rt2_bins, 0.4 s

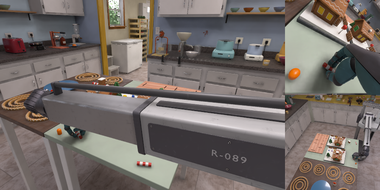R 802 121 -2, 0 0 -100, -2 -100 0, 18, tips 15 32 121, 23 65 123, 6 65 122, -8 31 77, -18 32 70. Base. Camera 186 314 452, 66 -63 -41, -68 -73 1

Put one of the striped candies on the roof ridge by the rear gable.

0 128 128 128 128 128 128 223 128 131 128 128 124 128 128 124 128 128 128 128 128 128 129 128 128 128
